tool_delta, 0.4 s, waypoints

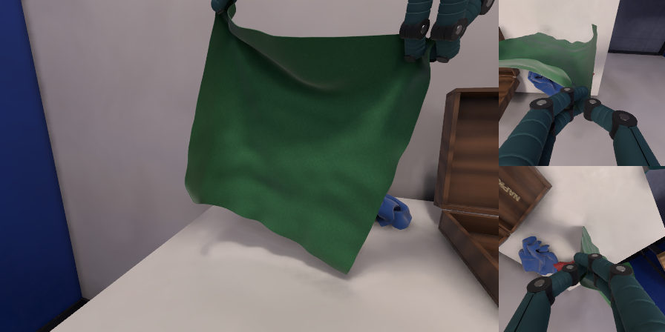R 167 -55 235, -16 96 21, -86 -3 -51, 0, tips 0 -1 145, 12 -2 145, -12 6 149. L -34 -124 324, 13 93 34, -93 0 36, 0, tips 0 -1 143, 12 0 146, -12 -1 147. Base. Head 20 14. Camera 227, 0 25 97, 100 0 0

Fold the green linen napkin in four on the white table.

R503504485508508484500t500522486i500485492m500476487 L515506506500505500500t500483489i500516491m500518490 B500500500
